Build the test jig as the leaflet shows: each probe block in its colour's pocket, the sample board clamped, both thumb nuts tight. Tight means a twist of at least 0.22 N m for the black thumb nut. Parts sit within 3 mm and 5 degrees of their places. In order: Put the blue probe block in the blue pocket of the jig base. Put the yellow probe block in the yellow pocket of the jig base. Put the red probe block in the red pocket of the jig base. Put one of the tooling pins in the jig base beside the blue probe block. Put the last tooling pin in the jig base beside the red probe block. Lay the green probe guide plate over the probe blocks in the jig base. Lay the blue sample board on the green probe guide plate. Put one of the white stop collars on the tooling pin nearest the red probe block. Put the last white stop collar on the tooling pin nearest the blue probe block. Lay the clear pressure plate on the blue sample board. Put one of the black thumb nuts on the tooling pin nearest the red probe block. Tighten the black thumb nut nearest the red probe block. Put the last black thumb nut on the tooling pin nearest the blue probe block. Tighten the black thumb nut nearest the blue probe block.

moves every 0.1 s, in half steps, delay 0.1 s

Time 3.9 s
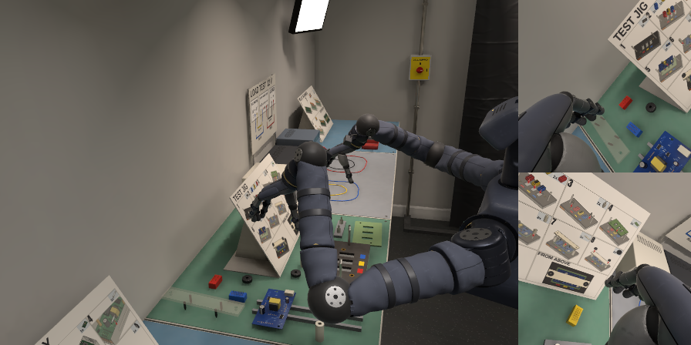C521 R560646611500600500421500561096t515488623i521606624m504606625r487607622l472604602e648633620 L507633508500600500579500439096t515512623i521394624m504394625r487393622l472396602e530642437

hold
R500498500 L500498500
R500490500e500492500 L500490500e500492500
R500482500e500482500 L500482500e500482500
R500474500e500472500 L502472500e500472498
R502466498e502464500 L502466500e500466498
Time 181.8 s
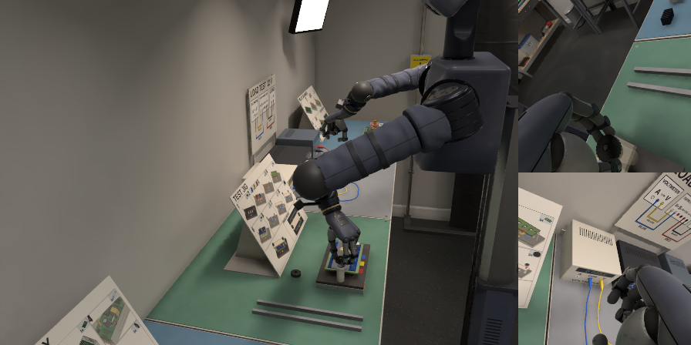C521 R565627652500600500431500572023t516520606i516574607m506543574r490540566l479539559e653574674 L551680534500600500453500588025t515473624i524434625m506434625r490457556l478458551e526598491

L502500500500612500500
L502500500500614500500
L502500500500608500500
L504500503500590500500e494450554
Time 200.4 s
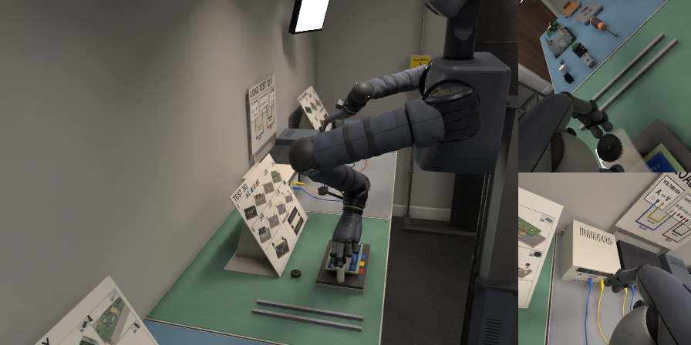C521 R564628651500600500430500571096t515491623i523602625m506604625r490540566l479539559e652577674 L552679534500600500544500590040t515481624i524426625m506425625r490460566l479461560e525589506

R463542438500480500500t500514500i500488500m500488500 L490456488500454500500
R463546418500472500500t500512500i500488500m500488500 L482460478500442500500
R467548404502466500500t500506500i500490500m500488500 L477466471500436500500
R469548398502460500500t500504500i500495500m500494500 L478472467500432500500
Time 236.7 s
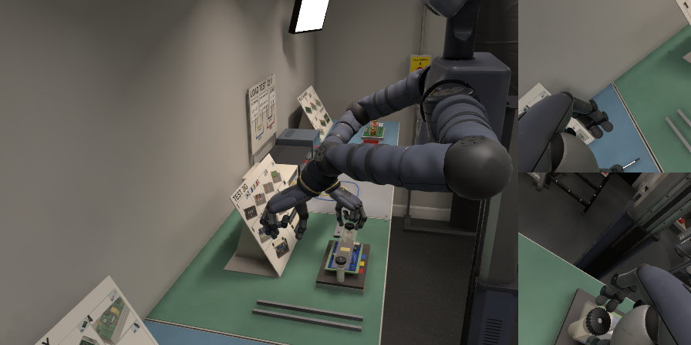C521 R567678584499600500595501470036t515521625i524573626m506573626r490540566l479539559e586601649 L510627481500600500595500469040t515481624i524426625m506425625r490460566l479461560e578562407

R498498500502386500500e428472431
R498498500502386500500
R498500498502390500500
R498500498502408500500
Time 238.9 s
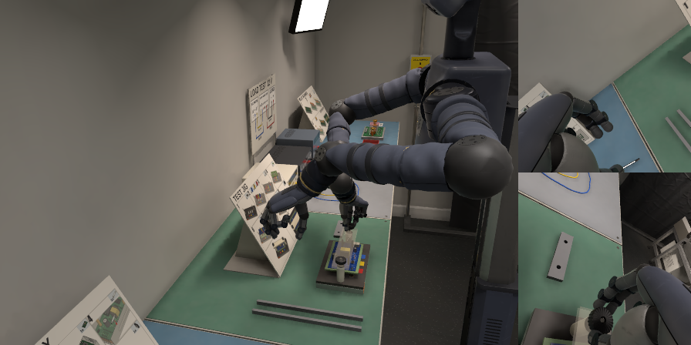C521 R567679584500600500563500578023t514528624i525565626m506567625r490540562l479539556e568595630 L510627481500600500595500469040t515481624i524426625m506425625r490460566l479461560e578562407

R500500500500588500500r500500497l500500498
R502498500498602500500
R502500500498606500500r500501497l500501498e546512556
R502500500500608500500
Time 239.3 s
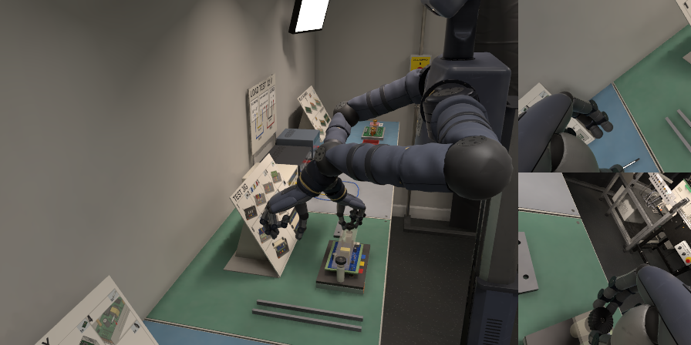C521 R567679584500600500595500532023t514528624i525565626m506567625r490540559l479539554e574598636 L510627481500600500595500469040t515481624i524426625m506425625r490460566l479461560e578562407

R502498500500608500500
R502500500500608502500t503514496m500493498r500501499l500501499
R502500500500608502500e575502565
R502500500500606500500
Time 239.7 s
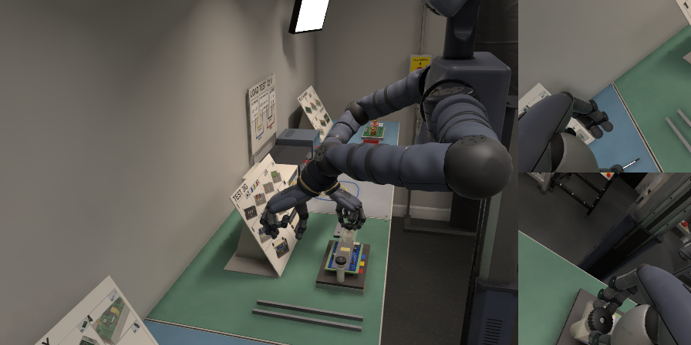C521 R568679584500600501589501453023t514528624i525565626m506567625r490541557l478541552e587601649 L510627481500600500595500469040t515481624i524426625m506425625r490460566l479461560e578562407

R502500500498606500500t502514496r499501499l500501499
R502500500500608502500
R502500500500606502500e582490542
R502500498498602500500e586506529
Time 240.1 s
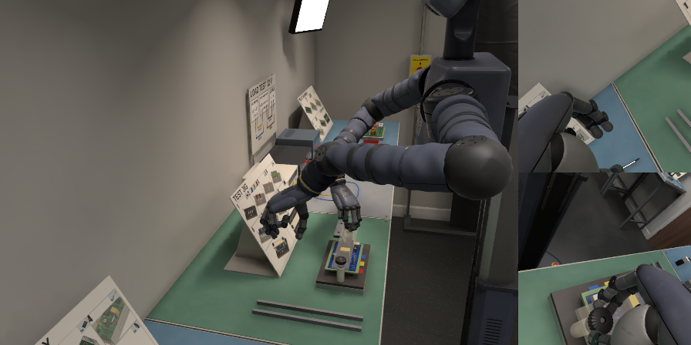C521 R568679584500600501528501404023t514528624i525565626m506567625r490542556l478542551e605600661 L510627481500600500595500469040t515481624i524426625m506425625r490460566l479461560e578562407

R503500496498596500500e602536511
R502500498500590502500e605552494
R502500498502586502500
R503500496502588500500
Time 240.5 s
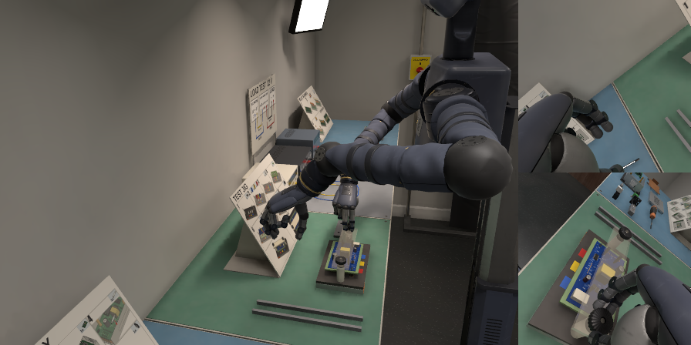C521 R568679584501600499458500409023t514527624i525564626m506567625r490542556l478542551e625606664 L510627481500600500595500469040t515481624i524426625m506425625r490460566l479461560e578562407

R501500496502592500500
R501500496502598500500
R500500498502606500500
R500500498502610500500
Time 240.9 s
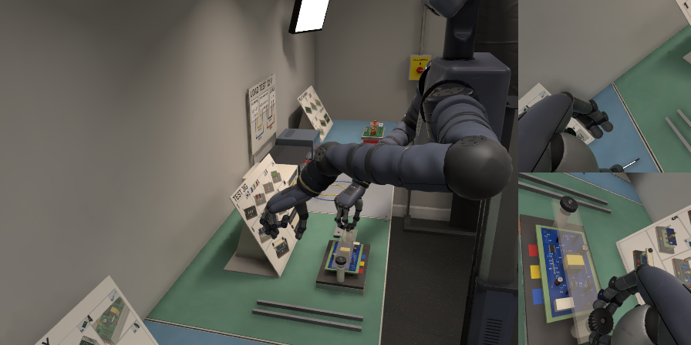C521 R568679584501600499406501465023t513527624i525564626m506567626r490542556l478542551e645623650 L510627481500600500595500469040t515481624i524426625m506425625r490460566l479461560e578562407

R500500498504610501500
R498500498504610501500
R498500498502610498500t504515496i497491497r500501500
R500498498502610498500e495552344
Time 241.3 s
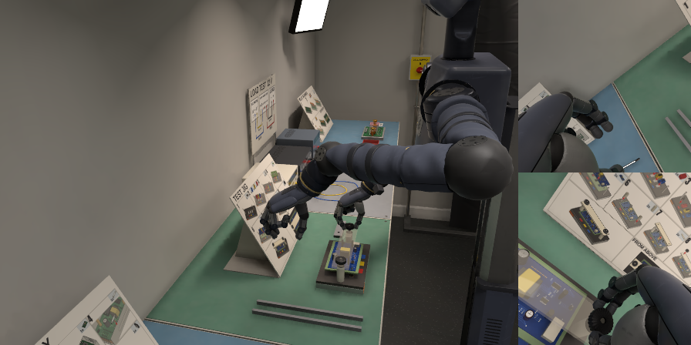C521 R568679584500600499406500534023t514527624i525564626m506567625r490542556l478542551e653636629 L510627481500600500595500469040t515481624i524426625m506425625r490460566l479461560e578562407

R500500498502610498500
R498500498502610498500e463524354
R500498498502606498500
R500498498503588496500e446506412
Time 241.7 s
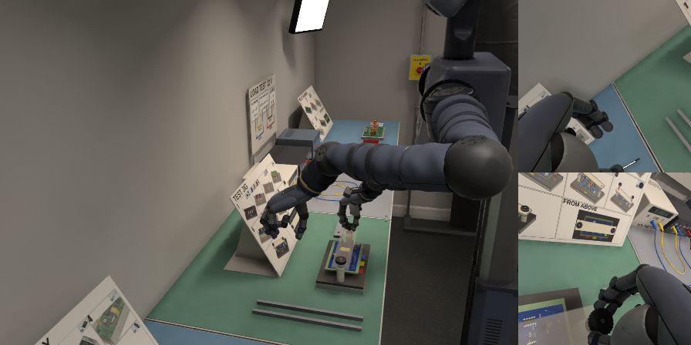C521 R567679584499600499460501591023t515527624i523564625m506566625r490543556l478542551e650644598 L510627481500600500595500469040t515481624i524426625m506425625r490460566l479461560e578562407

R500498498501564496500
R500498498500536498500
hold
hold
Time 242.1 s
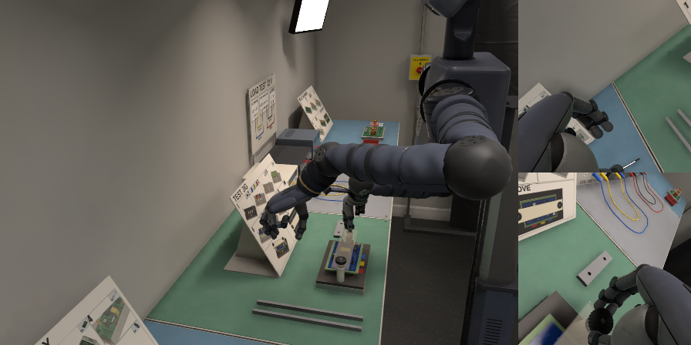C521 R567679584500600500507501600023t514527624i524565625m506567625r490543556l478542551e641645584 L510627481500600500595500469040t515481624i524426625m506425625r490460566l479461560e578562407

hold
hold
Rt502514496i499491498m501495498
R500498498500498500500t501507498i499496499m500497499
R500498498500496500500t500499500i499500500m499500500
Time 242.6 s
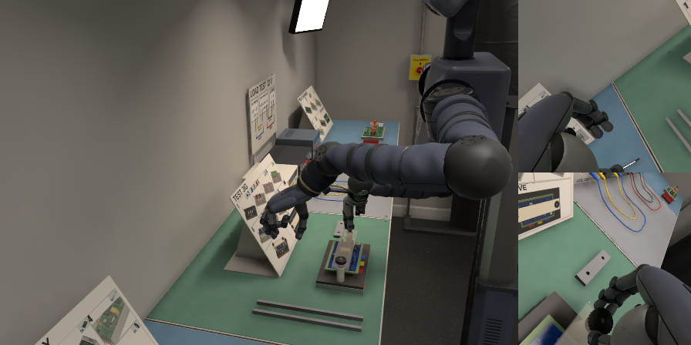C521 R567679584500600500508500600023t515527624i524565626m506567625r490543556l478542551e641644583 L510627481500600500595500469040t515481624i524426625m506425625r490460566l479461560e578562407

R500498498500490500500t500498500i500501500m500501500e501502518
R500500498500480500500t500497500i500502500m500502500e509502526
R500500500500456500500t500496500i500503499m500503499
R500498500500432500500t500496500i500505499m500504499r500499502l500499502
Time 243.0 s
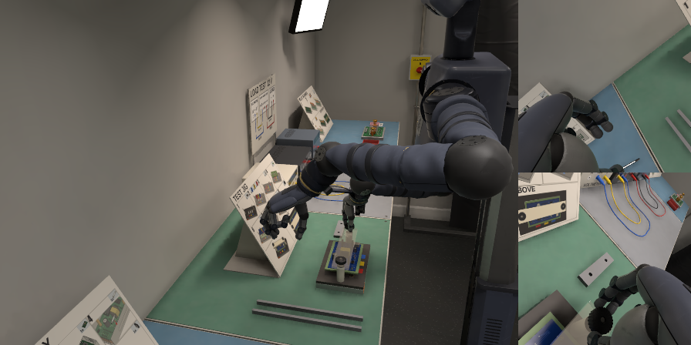C521 R567679584500600500500500600028t515525624i524568626m505569626r490543556l478542551e642645587 L510627481500600500595500469040t515481624i524426625m506425625r490460566l479461560e578562407

R502498500500412500500r500497504l500499503
R504498501500396500500m501501500r500498506l501498506
R504500503498390500500r500499504l501499504
R502498502498388500500l500500502e516454652
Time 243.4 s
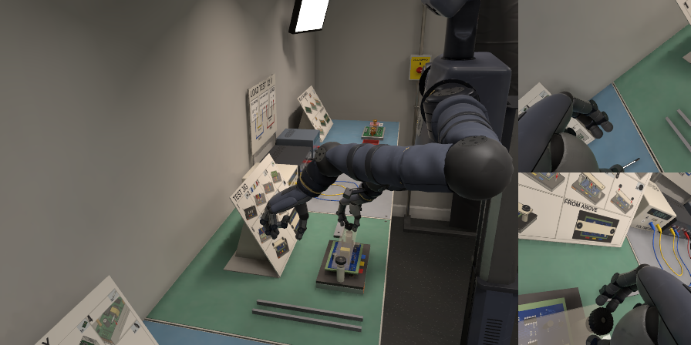C521 R567679583500600500441500581036t515522624i524573625m506573625r490540560l478540554e650643606 L510627480500600500595500469040t515481624i524426625m506425625r490460566l479461560e578562407

R500498502498388502500r500500502l500500502
R500498502498388502500e479426651
R502498502498390500500r500500502
R502498502498390500500r500500502l500500501
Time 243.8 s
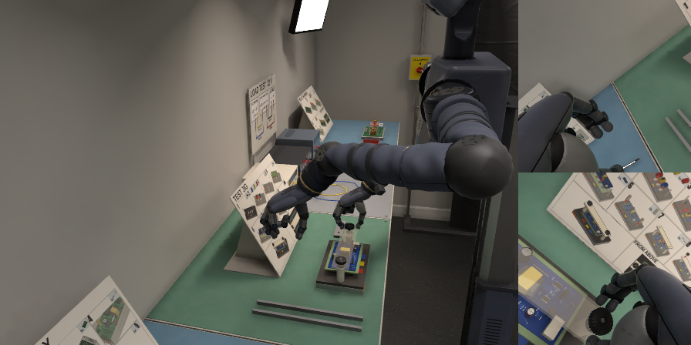C521 R568679583500600500401500511036t515522624i524573625m506572625r490540563l478540557e650631637 L510627481500600500595500469040t515481624i524426625m506425625r490460566l479461560e578562407

R500498502498390500500r500500502
R497498504498394500500l501500501
R495496505498402500500
R495496505496410499500l501499501
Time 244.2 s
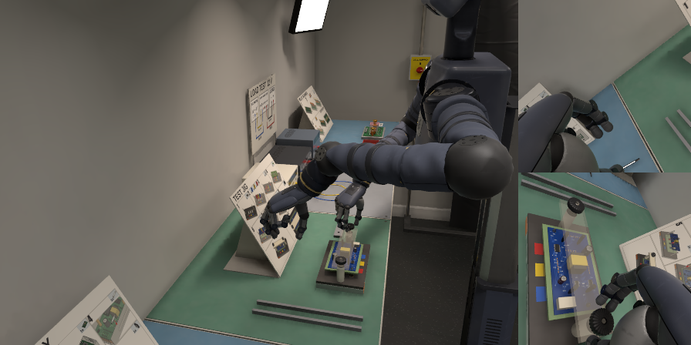C521 R569679583500600501423501436036t515521624i524573625m506572625r490540566l478540559e637614659 L510627481500600500595500469040t515481624i524426625m506425625r490460566l479461560e578562407

R495498503498414500500
R496498501498414500500
R496498501498412500500
R496500501498404498500
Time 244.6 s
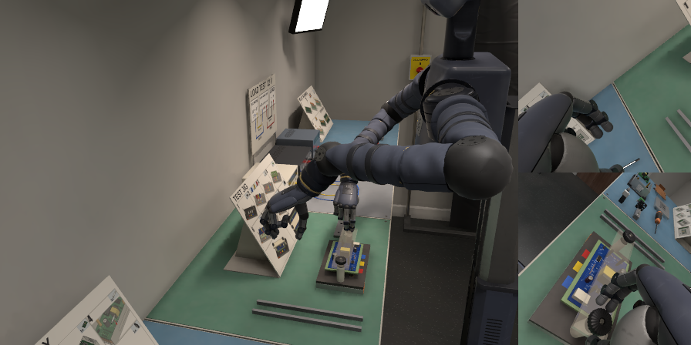C521 R568678584500600501478501402036t515521624i524573625m506572625r490540566l479539560e620604664 L510627481500600500595500469040t515481624i524426625m506425625r490460566l479461560e578562407

R496500499500394498500
R496498497500388498500
R496498497500386498500
R496498499500386498500e406498439
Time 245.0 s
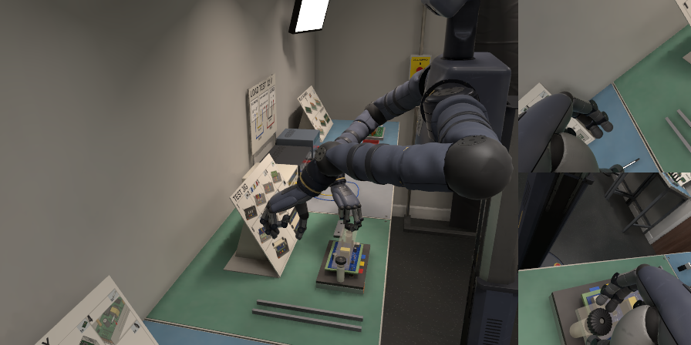C521 R568679584499600500551501414036t515521624i524573625m506572625r490540566l479539560e603604657 L510627481500600500595500469040t515481624i524426625m506425625r490460566l479461560e578562407

R496498499500388500500
R496498499502388500500e419488436
R498498498502388500500e419478434
R496498499502388500500
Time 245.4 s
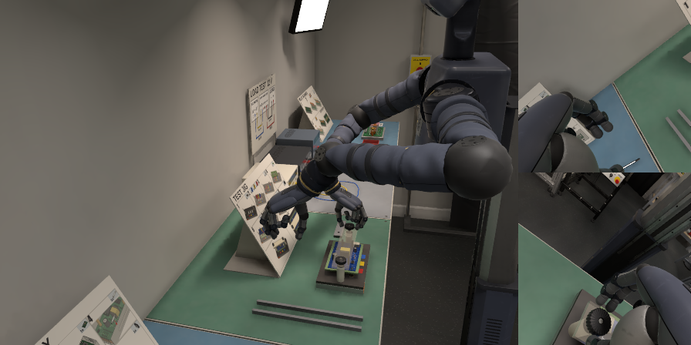C521 R568679584499600499598500480036t515521624i524573625m506572625r490540566l479539560e585603645 L510627481500600500595500469040t515481624i524426625m506425625r490460566l479461560e578562407

R496498499502388498500
R498498498502404498500
R498498498502426500500
R498500500502456502500
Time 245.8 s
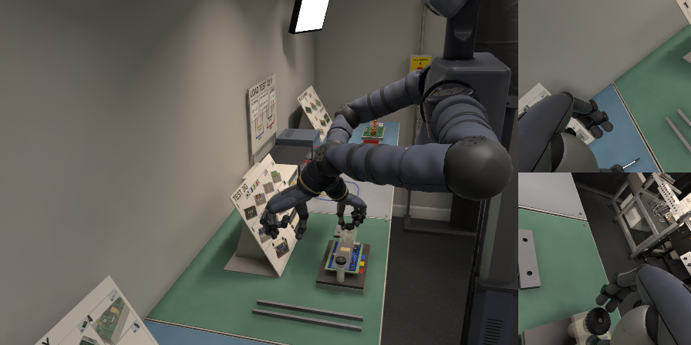C521 R568679584501600499584500555036t515521624i524573625m506572625r490540566l479539560e573600634 L510627481500600500595500469040t515481624i524426625m506425625r490460566l479461560e578562407

R498504500502482500500
hold
R500502500
hold
